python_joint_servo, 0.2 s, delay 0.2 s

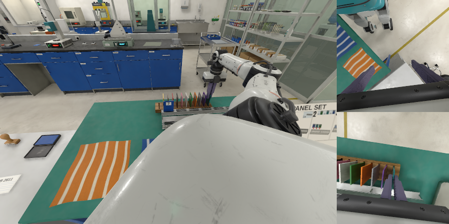R joints 119 103 -116 50 -96 88 6, 180 -795 93, 0 0 -100, -84 -54 0, 8. L joints 128 40 -101 103 -59 97 -118, 405 173 338, 0 0 -100, 0 100 0, 128. Torso joints 394. Base. Head -62 42. Camera 109 -74 550, 35 -66 -67, -88 -47 0
right.servo_j([2.072, 1.798, -2.021, 0.870, -1.678, 1.529, 0.105])
right.gripper.move(0.008)
left.servo_j([2.226, 0.700, -1.759, 1.791, -1.035, 1.699, -2.061])
left.gripper.move(0.128)
torso.move(0.394)
base.move(0.000, 0.000, 0.000)
head.move(-1.082, 0.731)

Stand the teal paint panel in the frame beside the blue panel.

right.servo_j([2.061, 1.800, -1.966, 0.881, -1.706, 1.564, 0.109])
right.gripper.move(0.000)
left.servo_j([2.226, 0.702, -1.759, 1.792, -1.035, 1.699, -2.061])
head.move(-1.081, 0.731)
